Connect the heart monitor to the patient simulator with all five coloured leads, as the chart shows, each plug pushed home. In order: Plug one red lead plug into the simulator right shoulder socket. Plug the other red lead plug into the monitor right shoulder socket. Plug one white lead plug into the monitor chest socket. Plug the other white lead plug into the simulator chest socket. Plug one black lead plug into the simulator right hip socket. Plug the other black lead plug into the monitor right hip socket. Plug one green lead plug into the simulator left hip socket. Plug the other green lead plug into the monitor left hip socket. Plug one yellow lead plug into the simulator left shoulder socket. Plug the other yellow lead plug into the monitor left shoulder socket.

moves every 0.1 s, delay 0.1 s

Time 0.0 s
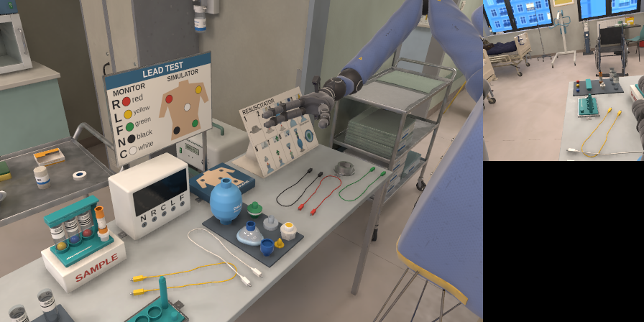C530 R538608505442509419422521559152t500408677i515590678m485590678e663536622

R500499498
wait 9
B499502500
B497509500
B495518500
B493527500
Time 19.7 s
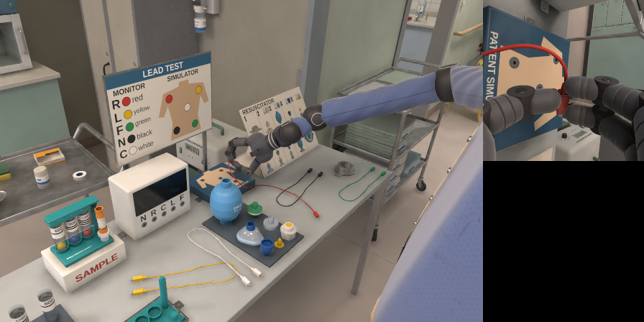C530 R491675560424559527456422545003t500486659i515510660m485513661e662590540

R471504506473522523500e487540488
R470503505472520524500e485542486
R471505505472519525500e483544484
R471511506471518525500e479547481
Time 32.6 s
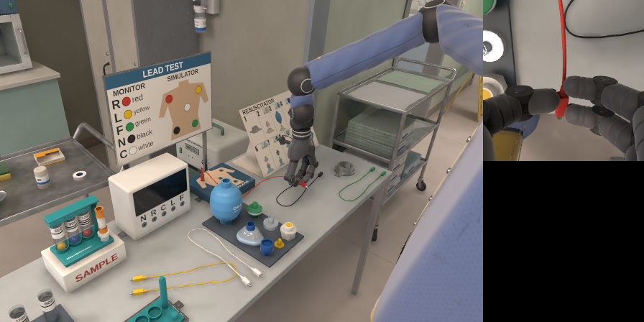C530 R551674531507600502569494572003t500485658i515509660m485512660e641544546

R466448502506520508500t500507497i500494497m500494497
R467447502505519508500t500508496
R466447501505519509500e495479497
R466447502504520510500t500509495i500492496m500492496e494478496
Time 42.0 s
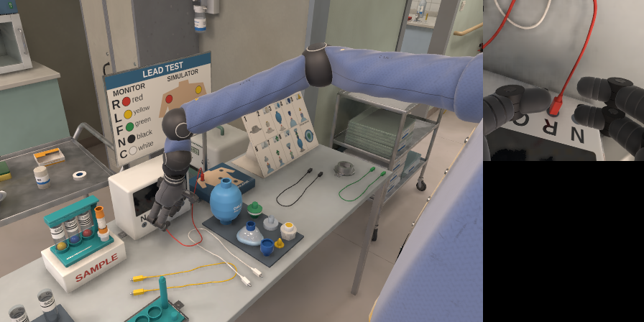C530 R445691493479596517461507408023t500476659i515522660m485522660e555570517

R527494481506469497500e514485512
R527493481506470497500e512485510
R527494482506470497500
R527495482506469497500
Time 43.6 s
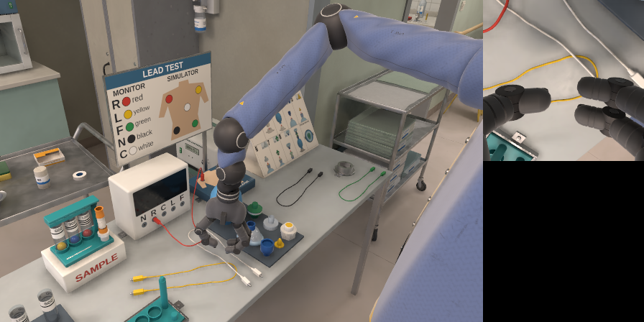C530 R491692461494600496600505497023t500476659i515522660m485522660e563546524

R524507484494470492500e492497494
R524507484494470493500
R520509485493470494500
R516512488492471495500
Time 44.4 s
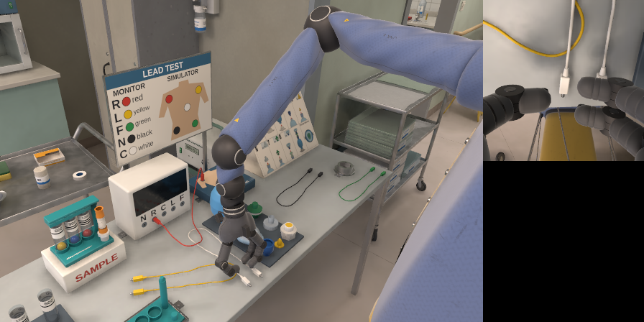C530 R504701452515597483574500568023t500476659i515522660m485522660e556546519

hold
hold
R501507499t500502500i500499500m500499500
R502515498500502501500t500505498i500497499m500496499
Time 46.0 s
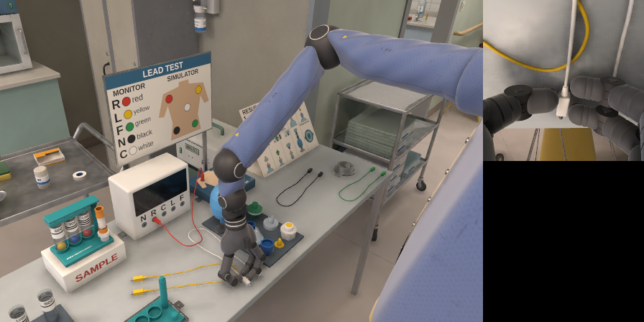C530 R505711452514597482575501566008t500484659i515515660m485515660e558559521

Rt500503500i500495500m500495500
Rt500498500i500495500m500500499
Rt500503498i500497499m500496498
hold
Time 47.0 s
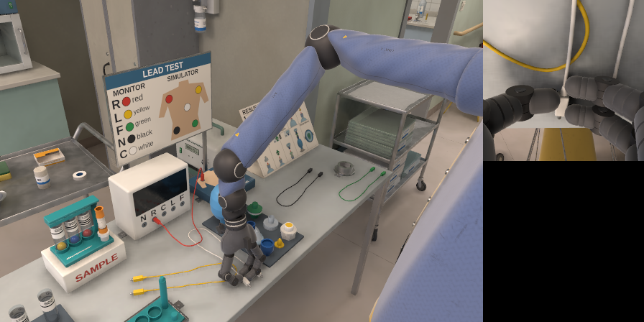C530 R505711452514597482575501566004t500485659i515511660m485512660e558559521

Rt500505497i500497498m500495498
hold
hold
Rt500506497i500496498m500494498
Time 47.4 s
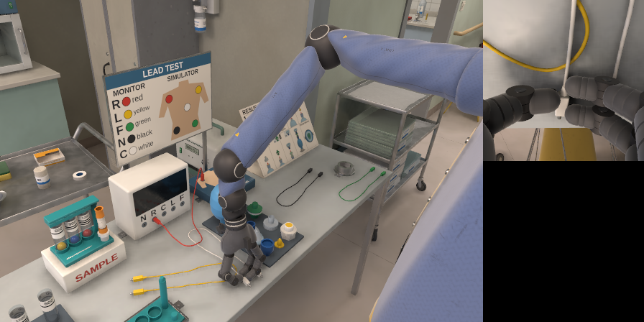C530 R505711452514597482575501566004t500485659i515511660m485512660e558559521

hold
Rt500507496i500495497m500493497
hold
Rt500508495i500494497m500492496
R500493498
R500478498501501501500t500509495m500491496
R498461497502506501500t500510494i500493496
R495447495505514503500
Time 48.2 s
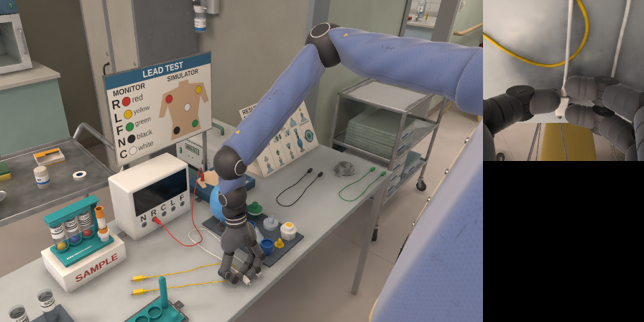C530 R505707452514598482575502566003t500485659i515510660m485512661e559556522

R492440491506521505500t500511494i500492496m500490495e512466506
R490438490507525506500e512463506
R489437489506528506500t500512493i500491495m500489494e511465504
R489437489505529507500e510464501
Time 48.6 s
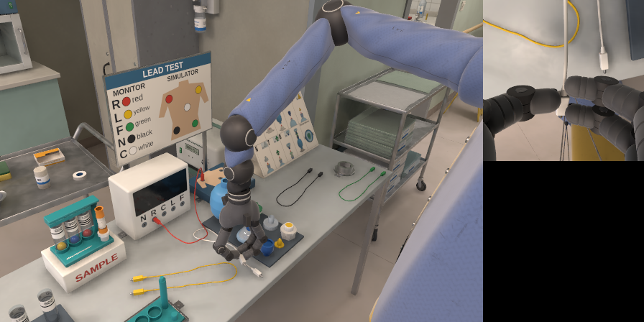C530 R501680449501599490593503538003t500486659i515510660m485513661e566537525

R489438489504529508500t500513492i500490494m500488493e509464499
R489438489503529509500e508464497
R488442491502529509500e506467496
R487452495500530508500t500514492i500489494m500486493e505474496
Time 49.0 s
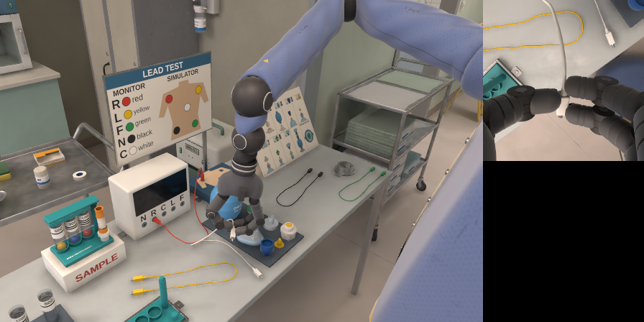C530 R496653445485599498599515495003t500486659i515510660m485513661e569521523

R484465501499530507500e503482497
R481478507498530506500t500515491i500488493m500485492e502492499
R479493514496530505500e502503502
R477508521495530504500t500516489i500487492m500484491
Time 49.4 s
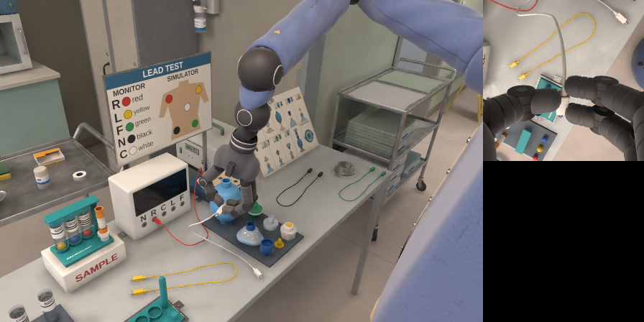C530 R488640447475597505585524452003t500486659i515510661m485513662e569517522

R475521527495530503500
R474533531495530501500
R474541534495530501500t500518488i500486491m500483490
R474544535495529501500e494540504
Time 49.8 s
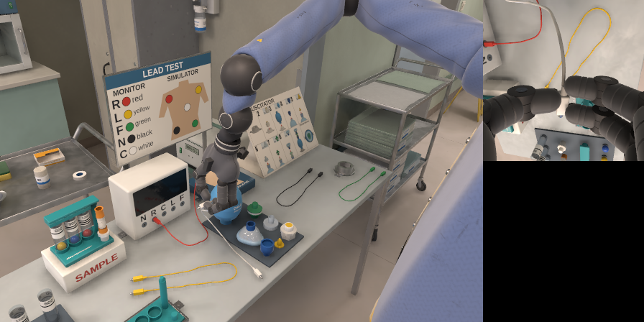C530 R479648458476597508558521422003t500486659i515510661m485513662e568525524

R474544536495529501500e495538503
R473544535495529501500
R474545535496529501500
R474544536497529502500
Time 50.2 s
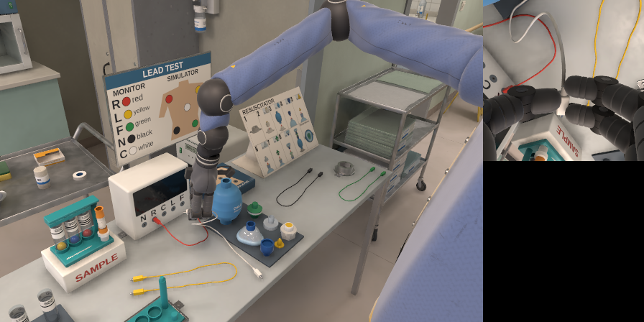C530 R466670476480597510513513402003t500486659i515510661m485513662e564546525

R474544536497530502500
R474544536497530502500e488539491
R474540533497529503500
R474533528498528505500
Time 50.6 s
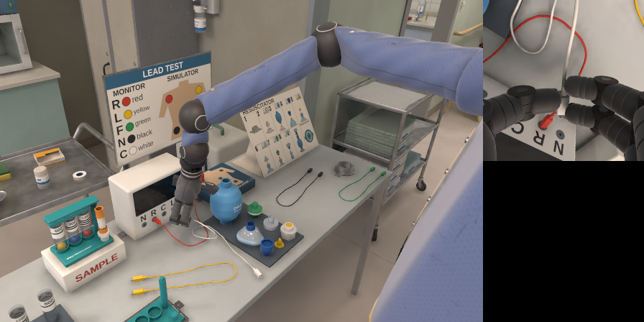C530 R455690493484598513469507405003t500486659i515510661m485513662e559563521

R478525523499525505500
R484516516499520505500
R490508508500513505500
hold
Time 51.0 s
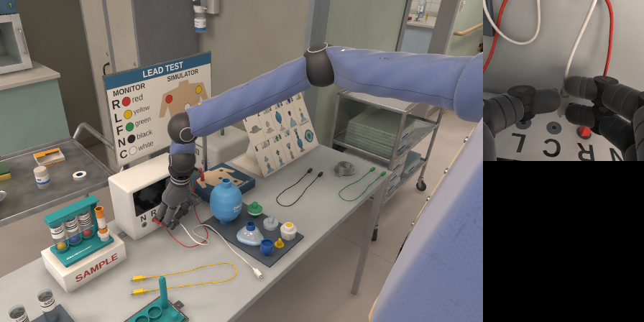C530 R447700502483597515439502421003t500486659i515510661m485513662e557573519

R499499500501501501500
hold
hold
hold
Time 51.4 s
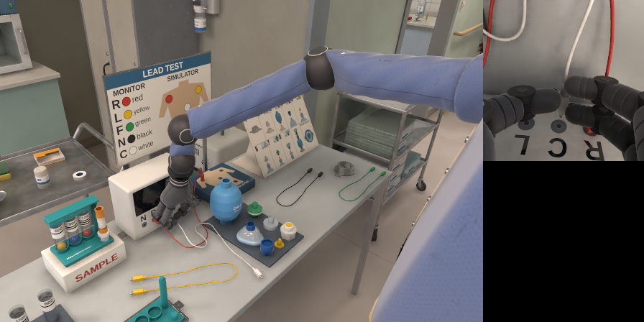C530 R446700503482597516436501423003t500486659i515510661m485513662e557573518

R500499499
R499498501
R497498502
R496498502
R497499502
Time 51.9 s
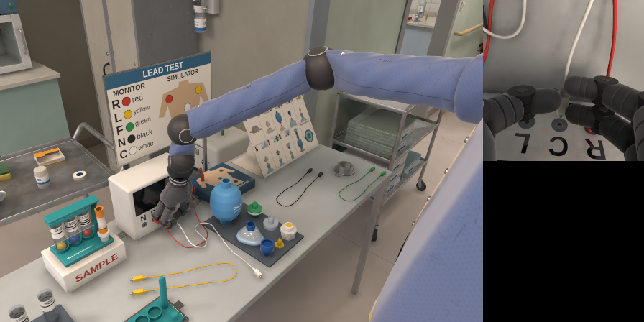C530 R445700504482597517437501423003t500486659i515510661m485513662e557573518

R497499503
R497499503
R496499502
R496499502500499500500
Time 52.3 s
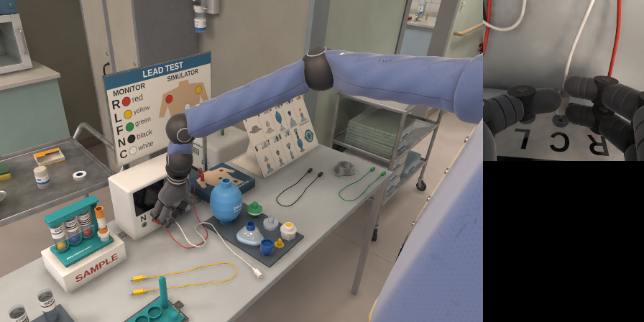C530 R444700506482597516437501423003t500486659i515510661m485513662e556573517

R496498502
R496498503500500500500
R495500503
R494500504
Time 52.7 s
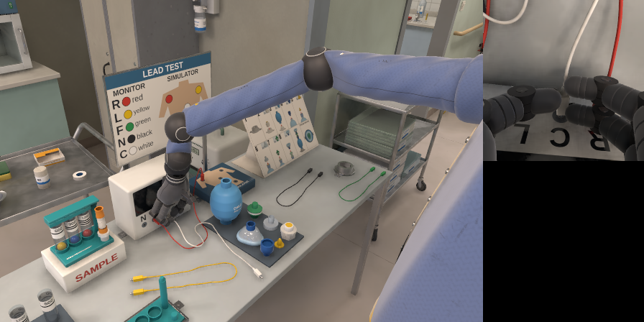C530 R443700506482597516437501422003t500486659i515510661m485513661e555573517

R494499504
R493499505e493499495
R494500504
R500499499
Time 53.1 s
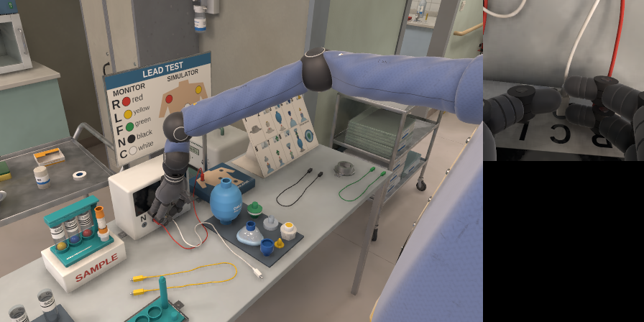C530 R441700507482597516437501422003t500486659i515510661m485513661e554573516

hold
hold
hold
hold
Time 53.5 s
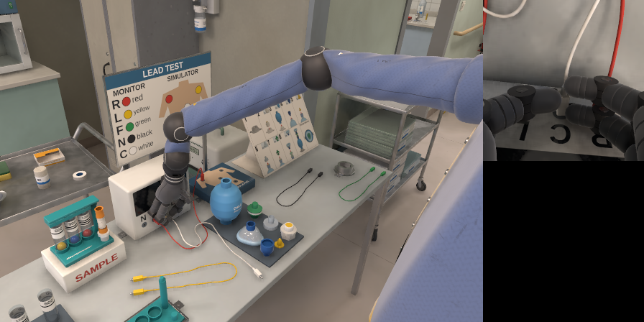C530 R442700507482597516437501422003t500486659i515510661m485513661e554573517

hold
R500498499
hold
hold
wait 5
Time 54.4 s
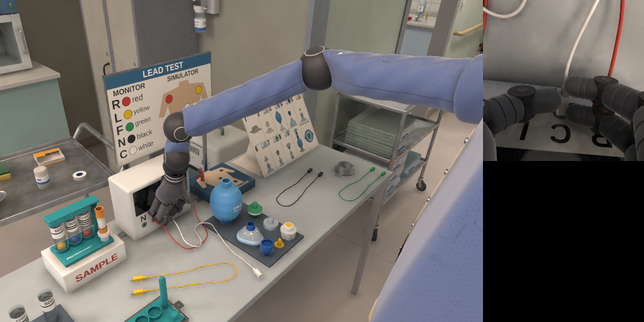C530 R442700507482597516437501422003t500486659i515510661m485513661e554573517

hold
Rt500517488i500486491
Rt500510493i500493495m500490494
Rt500499497i500504498m500501497
Rt500493499i500510499m500507498
Rt500491500i500510500m500508499
hold
Rt500497501m500502501
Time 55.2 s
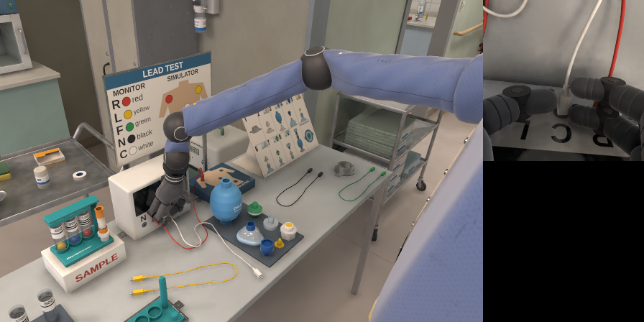C530 R442700508482597516437501422017t500479658i515519660m485519660e554572517

Ri500501500
hold
Rt500501500
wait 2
R506488494501499499500
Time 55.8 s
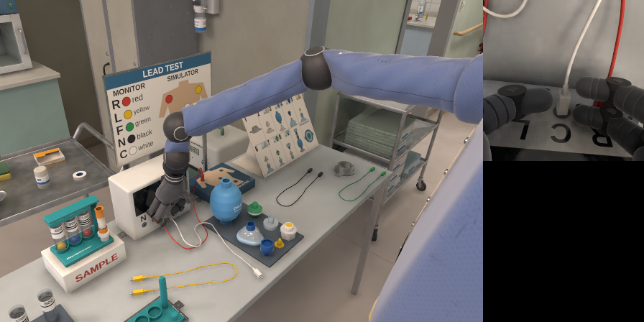C530 R442700508482597516437501422019t500479659i515520660m485520660e554572517

R514477489502496498500m500499500
R524472484505489496500i500499500
R532476480507482493500
R536479479509477490500e497472500
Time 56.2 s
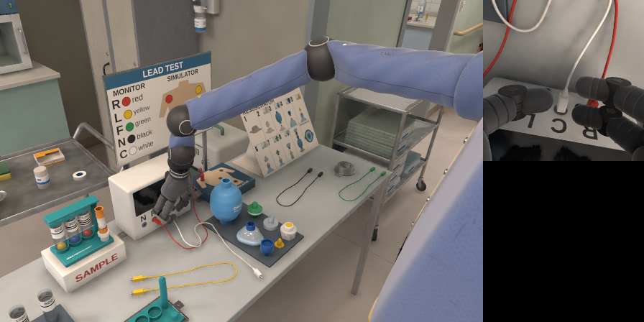C530 R449691502484597519447507416019t500479659i515520660m485519660e557567519

R538483478510475488500e494470498
R538484478509475488500
R539486478509475487500
R538488478509475486500e486469488
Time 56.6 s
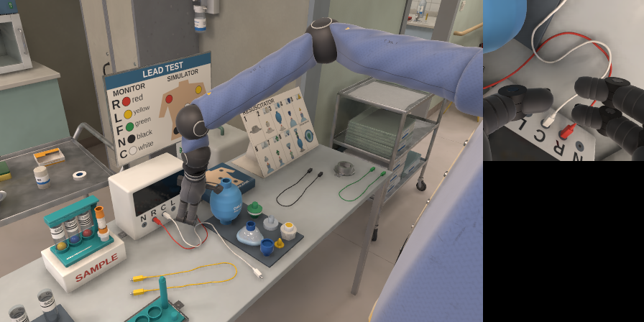C530 R465684494490596527483525405018t500479659i515520660m485519660e557554520

R539493477508476485500e479463481
R539495478508476485500e479471480
R539499478507476484500
R539503478507476483500e477483477
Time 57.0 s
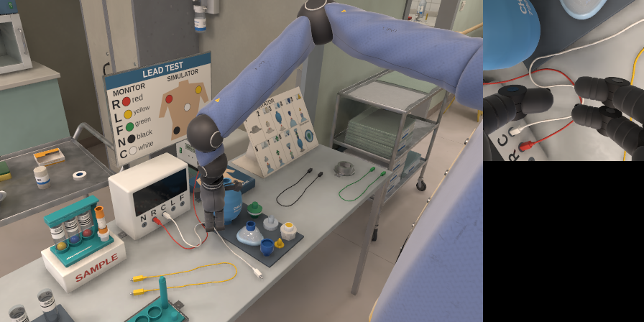C530 R482681484497593536524536410018t500479659i515520660m485519660e550540514

R539506479506477483500e470479468
R538509478506477483500e471489469
R539512478506477482500e474503473
R539514479505477482500e476510475
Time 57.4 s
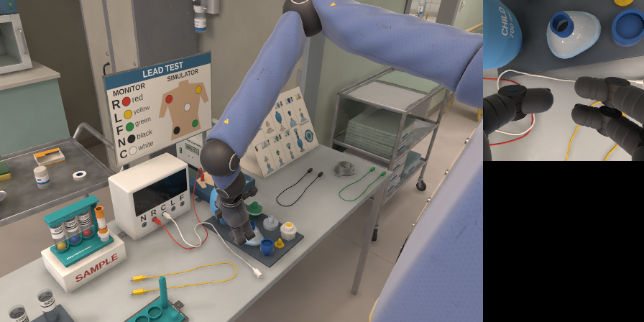C530 R501685474505589545565531431018t500479659i515520660m485519660e537534501

R537514480504478481500
R531515483504478481500
R523517485504479481500
R513518490503481482500
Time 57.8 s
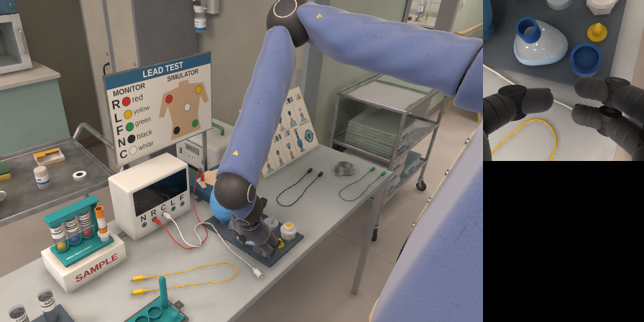C530 R513691468512585552588515455018t500479659i515520660m485519660e529538492

R505517494502484485500
R502510498501491491500
hold
hold
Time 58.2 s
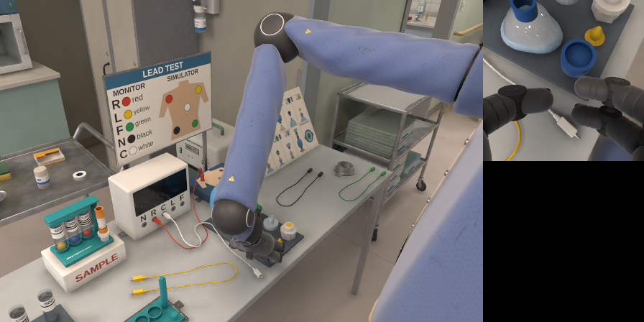C530 R516697466516581556596499473018t500479659i515520660m485519660e522545484

hold
R500507500
R499517501
R500521502501500501500
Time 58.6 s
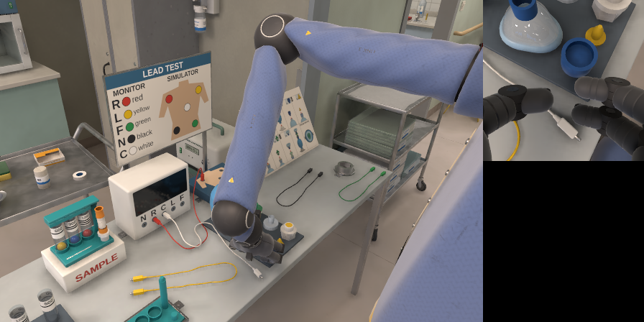C530 R516701467517581556596499473018t500479659i515520660m485519660e522549484

R500519501
R500515499e498513498
R500511498e498509497
R495505495
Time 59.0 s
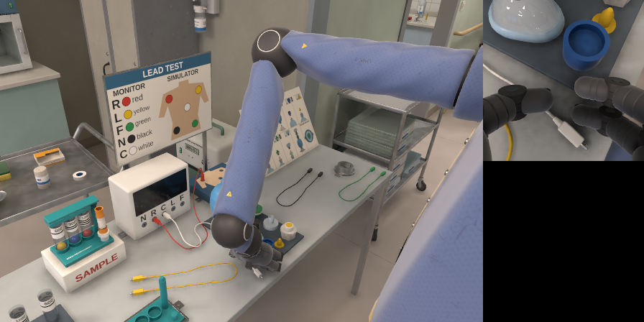C530 R515708468516581557596500473018t500479659i515520660m485519660e520554482

R490500491
R487498489
R487499489
R487499489
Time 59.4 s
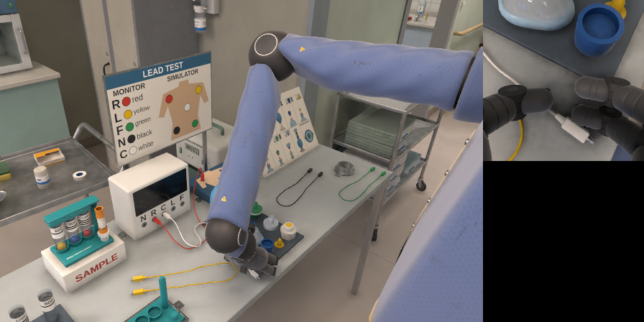C530 R510708464516581557596500473018t500479659i515520660m485519660e518555479

R488498489
R489496490
R492493492
R496488496
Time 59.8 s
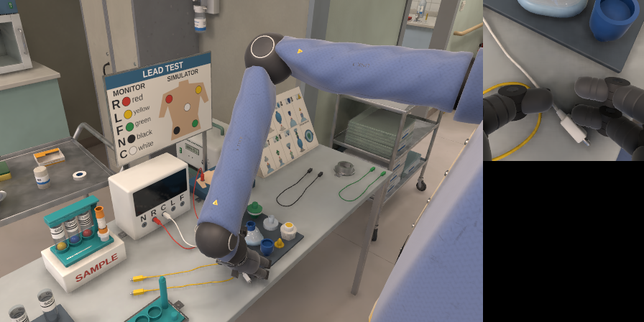C530 R506708461516581557596500473018t500479659i515520660m485519660e517556476

R500485499
R502483501
R502484501
R501490500
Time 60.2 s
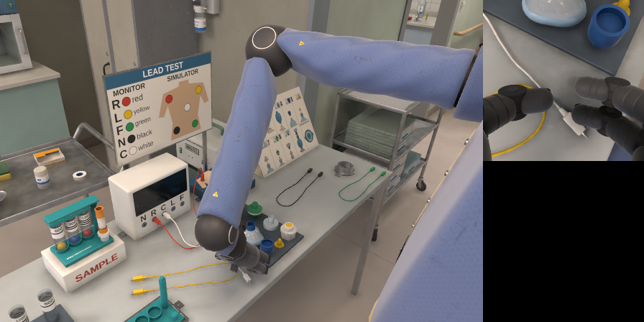C530 R506701461515581557596501473018t500479659i515520660m485519660e517550477

hold
R500498499
hold
R500498499499499499500t500497500i500503500m500503500
R500496498494494496500e507489512
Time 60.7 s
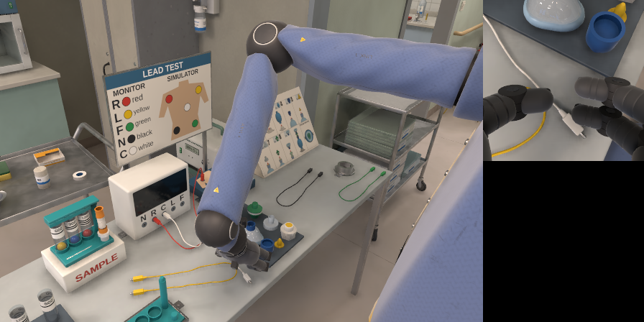C530 R506700461516581557596500473018t500479659i515520660m485519660e517549477

R500493498487490494500t500498500
R500491498482485492500
R500492498479482491500
R498491497477480492500
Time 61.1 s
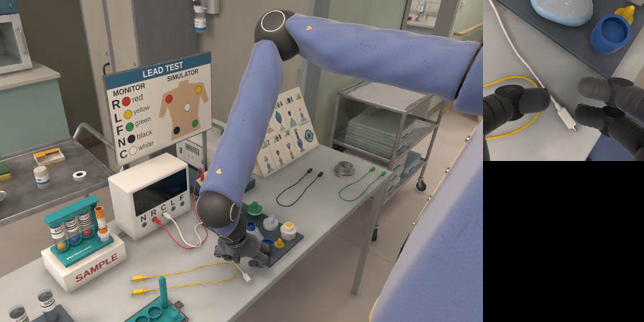C530 R506698460516588545599489488024t500476659i515522660m485522660e524543486

R499493497476479493500
R499494497476479495500
R498496497476479497500
R498501497476478499500
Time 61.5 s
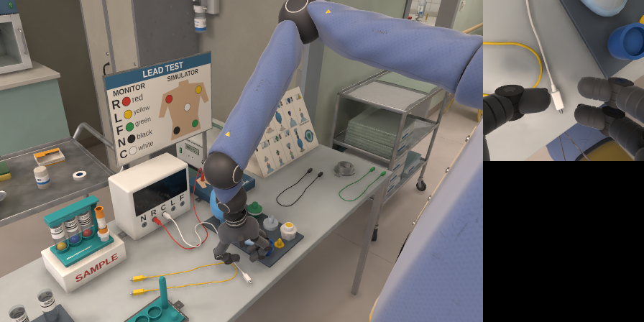C530 R505696458515598515594481528024t500476659i515522660m485522660e543537508

R499505498477478500500e545523542
R500511499478481501500e542533537
R500516500481484502500e531528526
R499511499489490502500e516514514
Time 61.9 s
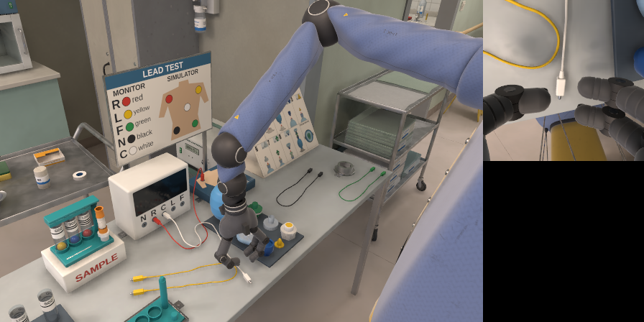C530 R505699457514599491582493556024t500476659i515522660m485522660e556544519

Re506507505
hold
hold
R503506497t500503500i500497500m500497500
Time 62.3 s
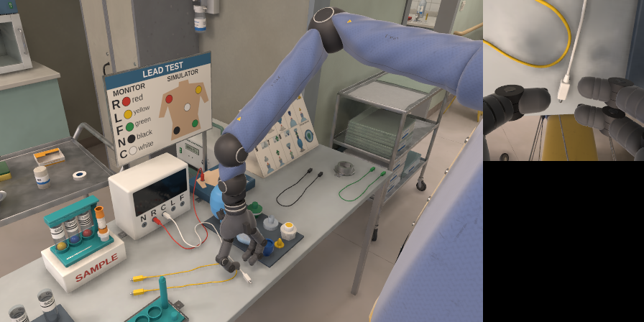C530 R504702457514597482577501564024t500476659i515522660m485522660e560547522

R505514495499500500500t500504499i500498499m500498499
R504518495t500502500i500498500m500498500
R502516496t500502499i500498499m500498499e502522502
R501513497t500499500i500500501m500499500e505522503
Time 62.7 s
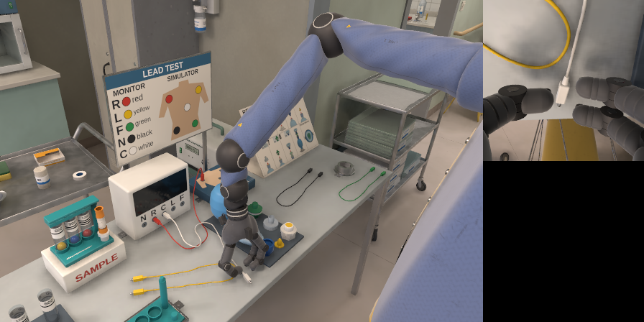C530 R506708455514597481577501564019t500479658i515520660m485520660e560554522

R501508498t500502499i500498499m500498499e507518504
R501504499t500499500i500500501m500500501e505513503
Re502506501
Rt500499501m500501500
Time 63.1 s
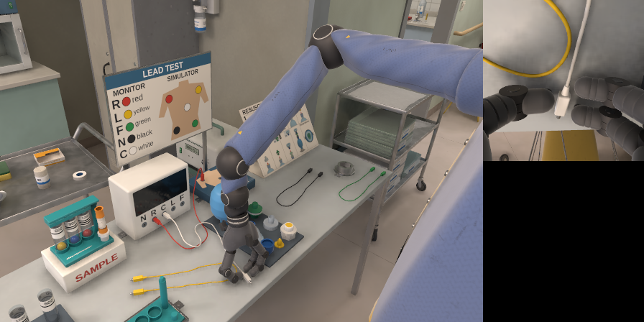C530 R506711455514597481577501564017t500480658i515519659m485519660e562559523

Rt500504501i500496500m500496500
Ri500495500m500495500
Rt500505500i500495500m500495500
Rt500504500i500495500m500495500
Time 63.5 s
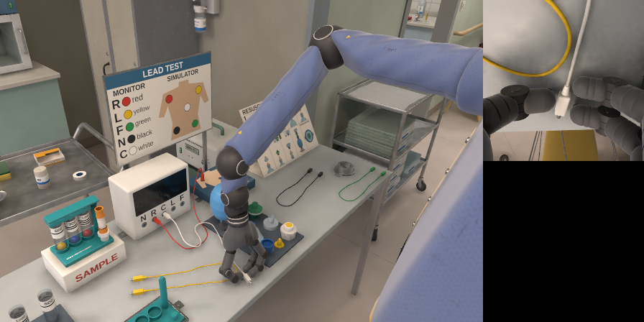C530 R506711455514597482577501564012t500482659i515517660m485517660e561559523

Rt500503500i500495500m500495500
Rt500504500i500495500m500495500
Rt500499499i500500501m500499499
Rt500503498i500497499m500496498
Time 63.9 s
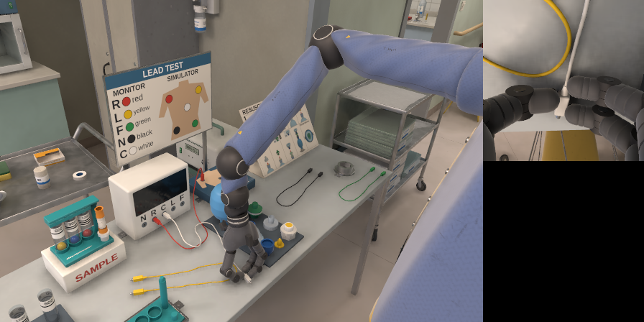C530 R506711455514597481577501564005t500485659i515512660m485512661e561559523

Rt500504498
Rt500504498
Rt500504498i500497498
Rt500505497m500496498
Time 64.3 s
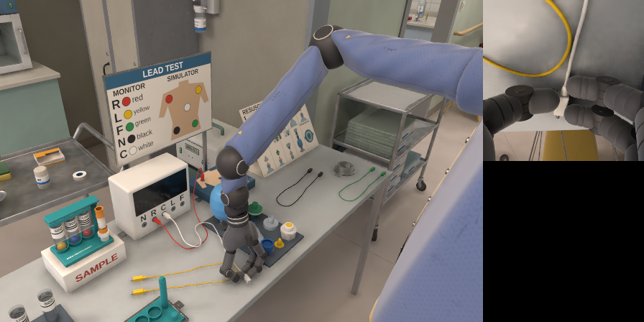C530 R506711455514597481577501564004t500485659i515512660m485512660e561559523

Ri500496498m500495498
Rt500506497
hold
R500497499
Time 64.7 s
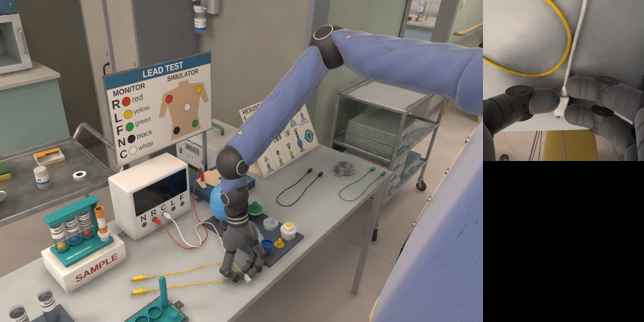C530 R506711455514597481577501564004t500485659i515511660m485512660e561559523

R499485500500500501500t500507496i500495498m500494497
R497470501500500502500
R490456507501500504500t500508496i500494497m500492496
R483449513502500507500
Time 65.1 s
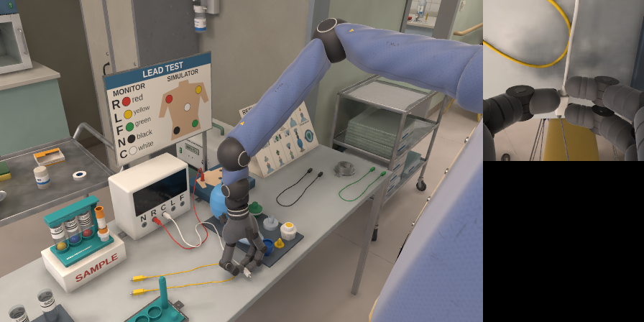C530 R504700457510598482577504564003t500485659i515510660m485512661e565551526

R476447517502500510500t500509495e520461510
R474448519502500511500i500493496m500491495
R472448521502501512500
R472448521502501512500t500510494m500490495
